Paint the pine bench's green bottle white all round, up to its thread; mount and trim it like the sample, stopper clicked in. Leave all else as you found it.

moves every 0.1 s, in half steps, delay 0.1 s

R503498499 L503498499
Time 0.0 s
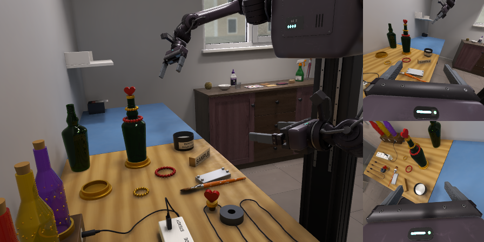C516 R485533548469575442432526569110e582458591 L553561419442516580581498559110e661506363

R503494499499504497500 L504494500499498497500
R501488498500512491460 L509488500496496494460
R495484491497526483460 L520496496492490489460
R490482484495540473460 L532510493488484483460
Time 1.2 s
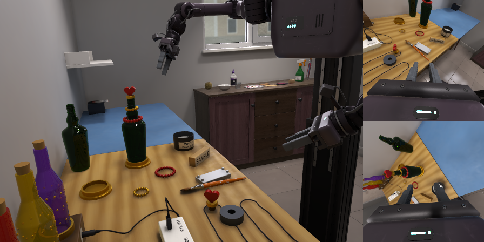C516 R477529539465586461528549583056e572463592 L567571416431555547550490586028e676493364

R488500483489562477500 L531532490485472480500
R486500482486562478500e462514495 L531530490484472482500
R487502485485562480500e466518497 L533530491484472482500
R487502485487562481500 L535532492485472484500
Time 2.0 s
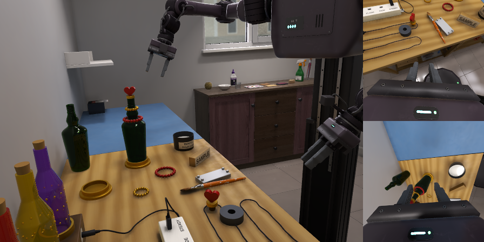C516 R470530533465591477592539511056e556467591 L579584413436576510515500599028e679494366

R487506485485562486500
R489506486483564485500
R489508486482564487500
R486508487483564490500e465510485
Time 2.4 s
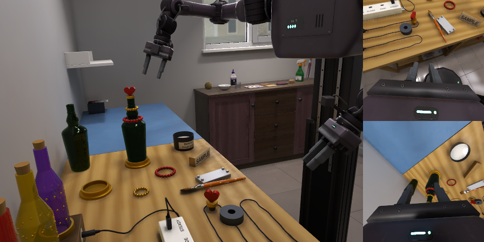C516 R467532529465592483589527462056e549468588 L580584412437577509515500599028e679494366

R489510486483562490500e468512487
R487510485483562490500e466506484
R486512487483564490500e466506484
R486512487482564491500
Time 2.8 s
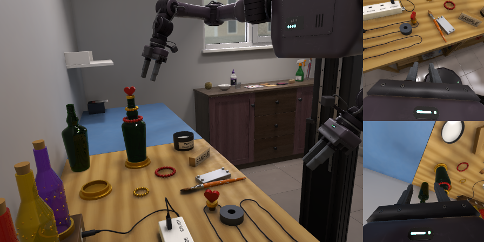C516 R463535526465593488562513423056e542470585 L580584412437577509515500599028e679494366

R486514487479562492500
R486518487479562492500
R483518485482562491500
R482518482482560491500
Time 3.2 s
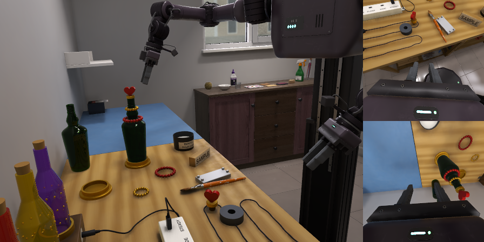C516 R459539523466593490519497402056e536471582 L580584412437577509515500599028e679494366

R484514482485548495500
R489506486490534498500
R496500494494518499500
R501498498
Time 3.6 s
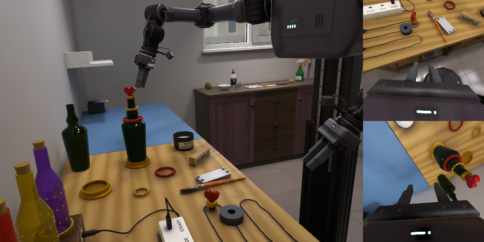C516 R456542520467594492487487402056e530472578 L580584412437577509515500599028e679494366

hold
R503498499500500500500
R503498499
hold
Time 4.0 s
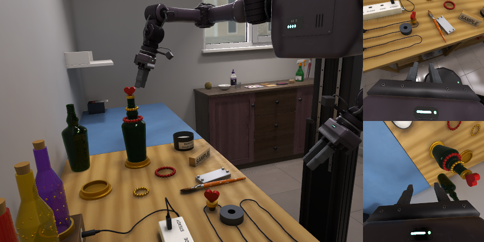C516 R456542520467594492486486402056e530472578 L580584412437577509515500599028e679494366

hold
hold
R506496501 L504498500
hold
R504496500
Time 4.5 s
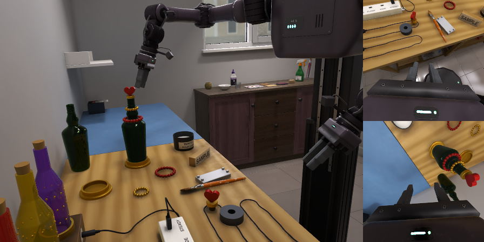C516 R456541520467594492486486402056e530472578 L580584412437577509515500599028e680494366

hold
hold
R503496499 L502498501
R503488499e496492498 L502488501e498490499
R502472501e496474498 L502472501e498474499
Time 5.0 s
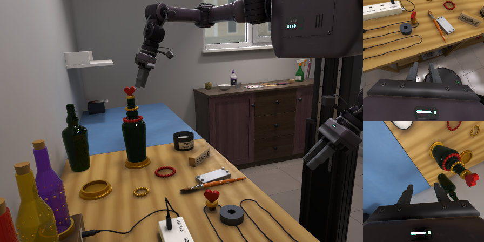C516 R456541520467594492486487402056e530472578 L580583412437577509515500599028e680494366

R502456501e496462498 L504458500e500460500
R504448500e496460498 L504450500e501454498
R504450500e496462498 L503452499e501456498
R504460502e496462498 L502460501e500462500
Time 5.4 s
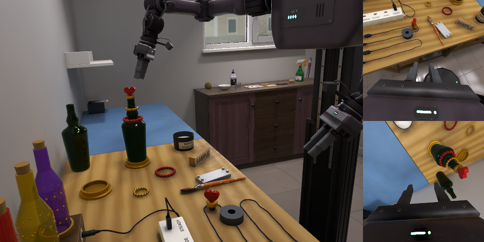C516 R456531520467594492486486402056e530465578 L580574412436577509515500599028e680485366

R503458499e496460498 L502462501e500462500
R503458499e497460496 L502460501e498460499
R503466499e496460498 L503466499e497464501
R502480501e496470498 L503482499e497478501
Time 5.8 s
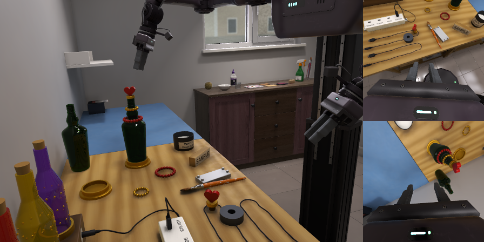C516 R456523520467594492486486402056e530456578 L580565412437577509515500599028e680477366

hold
hold
R503498499
hold
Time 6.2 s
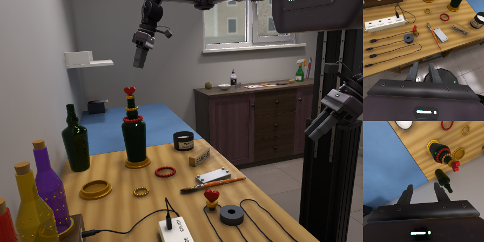C516 R456522520467594492486487402056e530452578 L580564412437577509515500599028e679474366

hold
B499497502
B498491507
B496482514
B495473520
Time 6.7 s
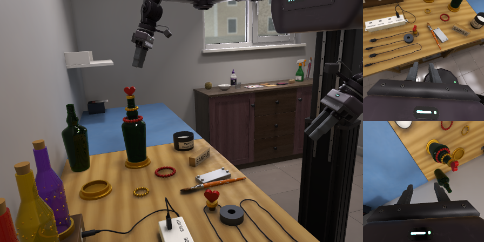C516 R455521519467594492487487402056e529452579 L580564413436577508513500599028e680474368

B493465525
B492458530
B491453534
B491448538
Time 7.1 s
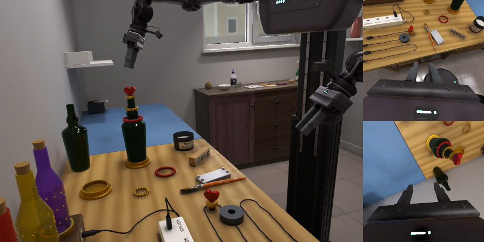C516 R443521521468594488497486401056e510452587 L578564428436577502504500600028e682474392

B490445541
B490442543
B490441543
B490441543
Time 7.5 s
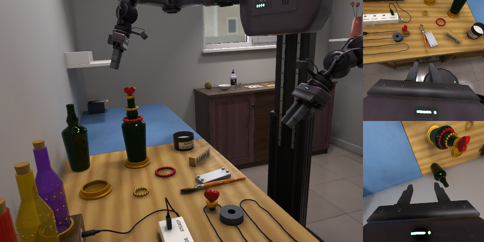C516 R430521520469594485508487401056e492452593 L575564443436577495492500600028e682474416

B490443542
B490446540
B491450537
B492456533
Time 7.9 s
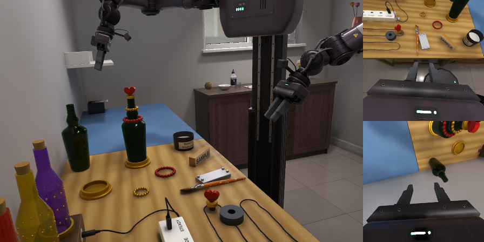C516 R414522518472594481520486403056e467452598 L568564460437577487480501598028e678474447

B493462528
B494469523
B495476518
B496485512
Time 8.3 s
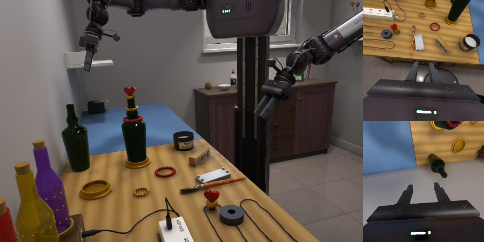C516 R405522515473594479528486405056e449452599 L563564469439577482472501596028e673474467

B498493505
hold
hold
hold
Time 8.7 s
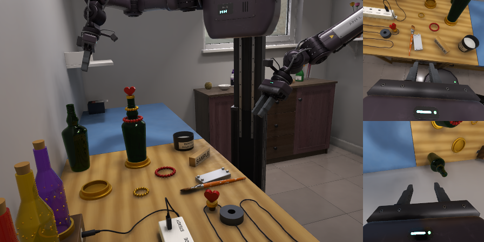C516 R404521515474594478530486405056e445452599 L562564471439577481470500596028e672473473

hold
hold
hold
hold
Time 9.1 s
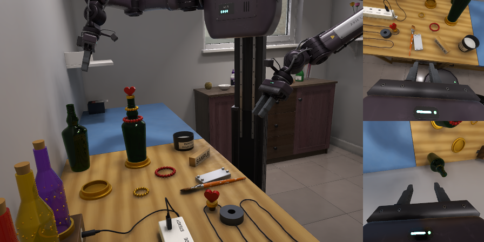C516 R404521515474594478530486405056e445452599 L562564471439577481470500596028e672474472

hold
hold
R507498490502496496500 L497496492501502503500
R511502481502492492500 L490498484500504504500
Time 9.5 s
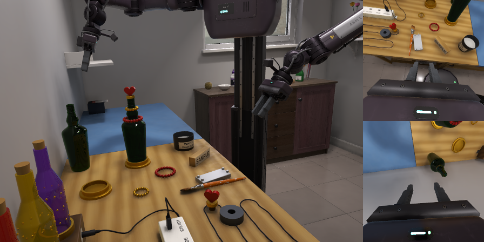C516 R404521515474594478530487406056e445452599 L562564471439577481471500596028e672474472

R515520463502486486500 L480520468500506509500
R518540449506482478500 L469546454500508513500
R514552438512482475500 L466562446500508513500
R510556432516486476500 L468566442502506510500
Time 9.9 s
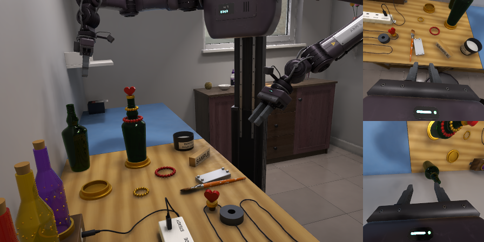C516 R407528505489597480538485409056e441453590 L556570463432572484475498597028e669478471

R503554428518494482500 L471570444501500503500
R491548429519504489500e494504360 L473572445500496496500
R475532435517514497500e504490356 L474568448499492488500
R461516442514520502500e520486361 L477564456500490487500
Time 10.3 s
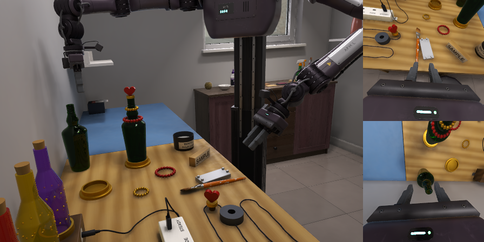C516 R405540489502600493539493408056e437456562 L549586450432572485475497597028e660491469

R468512465512518503500e527494393 L482548472499492488500
R476508484506512505500e520502434 L490530489499496493500
L496512498
R500500504
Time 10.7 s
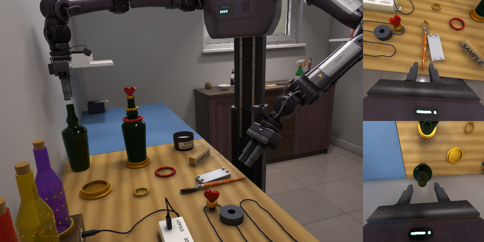C516 R398543482500600500528500404056e440455541 L545596444438576481470499596028e651499468

hold
hold
L501500498
hold
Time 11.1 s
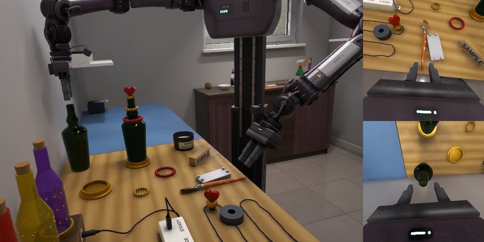C516 R398543482500600500528500404056e441455540 L545596445438576481470500596028e650500468

hold
hold
R504496506
L503498504
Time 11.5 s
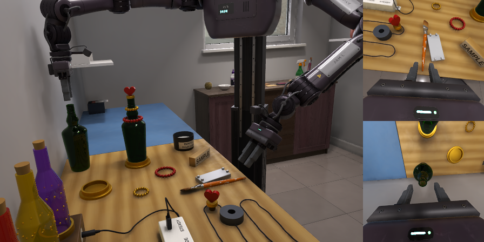C516 R398543482500600500528500404056e441455540 L545596445438576481470500596028e650500468

hold
hold
hold
R504508502 L496510498
R505518504 L488522497498498499500
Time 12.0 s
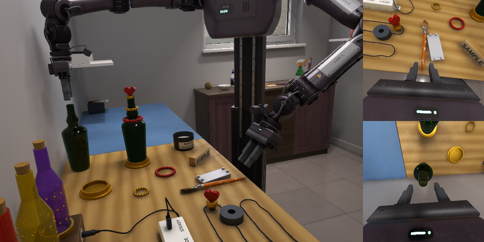C516 R398543482500600500528500404056e440455540 L545596445438576481470500596028e650500468

R503528504 L479534497
R503532504 L478542496
R503530504 L483538494
R503524504 L488528497
